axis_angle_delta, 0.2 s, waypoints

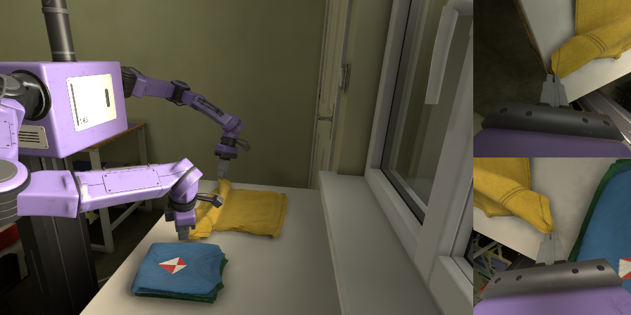R 447 -138 790, -15 29 -95, 45 -83 -32, 2. L 446 301 791, -15 -29 -95, -45 -83 32, 2. Base. Camera 723 -786 1258, -18 93 -33, 98 20 1

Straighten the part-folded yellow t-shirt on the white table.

right position: -2.2 0.0 0.0; rotation: -0.23 -0.12 -0.97 0.6; gripper: 0.0
left position: -2.1 0.0 0.0; rotation: -0.14 0.18 0.97 0.4; gripper: 0.5
base: 0.0 0.0 0.0
